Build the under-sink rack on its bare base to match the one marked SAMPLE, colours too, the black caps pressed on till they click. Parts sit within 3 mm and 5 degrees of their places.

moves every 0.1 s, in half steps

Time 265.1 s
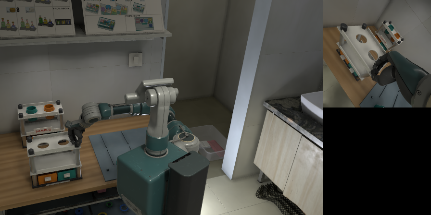C529 R421727559501600500426501568015t515531624i524559625m506561625r490543556l478541551e514683579

hold
Rt503520493i498491497m499491496r500500501
R501504498t504532486i497484494m499485493l500500501
Rt505536483i496482493m499483492
R502506496i496481492m499482491l500500499
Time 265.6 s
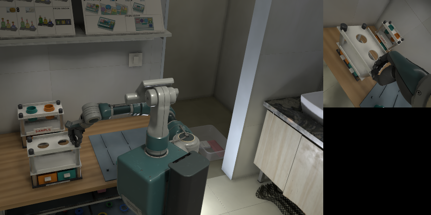C529 R421728559501600500426501568012t516532623i523559625m505560624r490543557l478542552e514683579

R503512497t505535483r500500499
R503518499m501483492
R504524500t503533484e504502502
R503524499
R504524500t497531484m499482491
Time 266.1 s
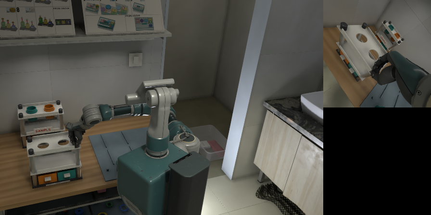C529 R421729559500600501426499568008t521535623i524556625m506560624r490543556l478541551e514683579

R503522499t499532484m499483492
R503512499
R503498499
R503496499
hold
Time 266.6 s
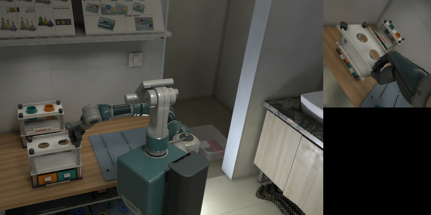C529 R421729559501600501426501568006t522537622i523554624m504560625r490543556l478541551e514683579

hold
Rt496523490i498489496m501485493
Rt496515494i499493497m501490495
Rt499505499i499497499m500496499
Rt500500499i499500500m499500500
Rt500500499i499501500m500501500
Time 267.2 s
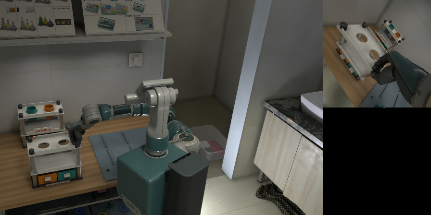C529 R421729559502600500426501568008t522535623i523555625m504561625r490543556l478541551e514683579

Rt500499500i500502500m500502500
Rt500499500i500502500m500502500
Rt499495501i500508500m500506500r500499501l500499501
Rt496489501i501515500m501511500r500500503
Rt495490501i500516500m502508500r500499504l500499504
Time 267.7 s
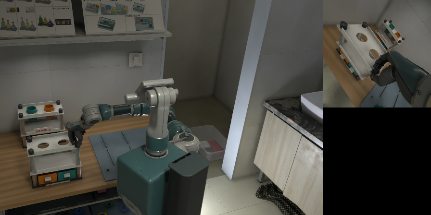C529 R422729559502600500426501568028t520527624i524568625m505571625r490542558l478541552e514683579

Rt495494501i500509500m502503500r500498507l501499504
R500496496i500501500l501499506
R500484496t498499500r500499505
R499468497l501500504
R496462500l500500502
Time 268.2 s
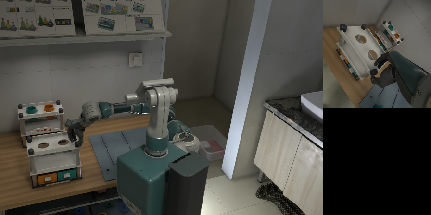C529 R421725559502600500426501568034t515522624i524572625m506571625r490540566l479539559e514682579

R491464505l500500501
R485478511
R480492517
R482506512
R489512506
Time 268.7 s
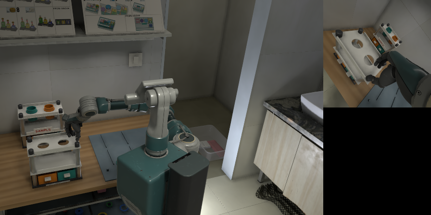C529 R418722563502600500426501568034t515522624i524572625m506571625r490540566l479539559e512680578

R496510500
R500506500
R501504498
R502504496
R500504496
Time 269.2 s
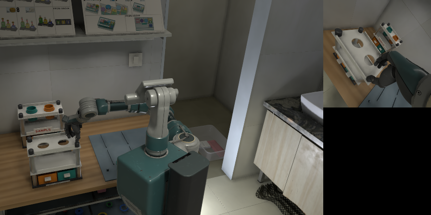C529 R417724563502600500426501568034t515522624i524572625m506571625r490540566l479539559e512681578

hold
R499504497
R501506498
R501510498t500500501
R503516499
R503524499
R504530500
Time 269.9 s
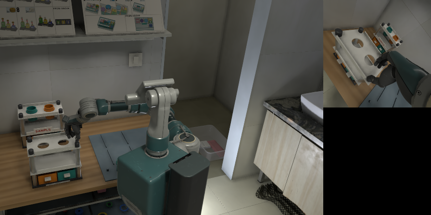C529 R417724563501600500426501568034t515523624i524572625m506571625r490540566l479539559e512682578

hold
R502532501
Rt499499501
hold
R503526499t499495501i500503501m500504500
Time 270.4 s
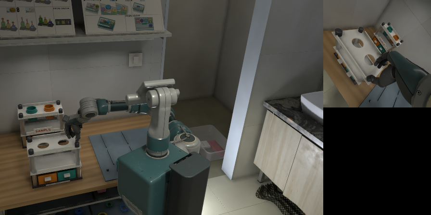C529 R417724563501600499426502568034t516523624i524572625m506572625r490540566l479539559e512682578

R503504499t499488500i500509500m500509500
R508482501t498481500i500513500m500513500e510482502
R533474503504506502500t498479500
R565478506503512503500t500491500
R587510511501516503500t501501500
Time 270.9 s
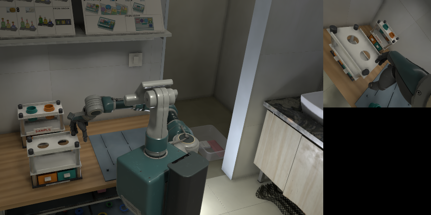C529 R426721565501600500430501572067t514503624i524585625m506585625r490540566l479539559e517680580

R594540518500518500500t501505500
R594558518500520500500
R594558518500520500500e586524506
R595556516500520500500e586518502
R594556518500520500500
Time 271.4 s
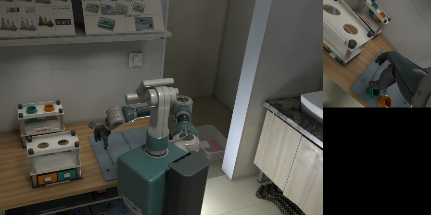C529 R451735570500600500444500583063t515508624i524585625m506585625r490540566l479539559e539685583

R595558517500518500500
R592556518501518498500
R584558516501516498500
R569560512500514500500
R543552507500510500500
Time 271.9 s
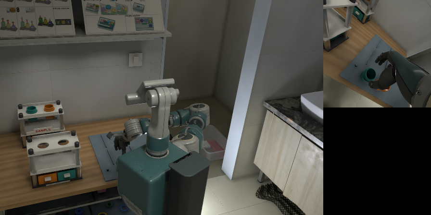C529 R472750575500600500456500590062t515508624i524585625m506585625r490540566l479539559e560692579

R517540501
R501524498
R499508497
hold
hold
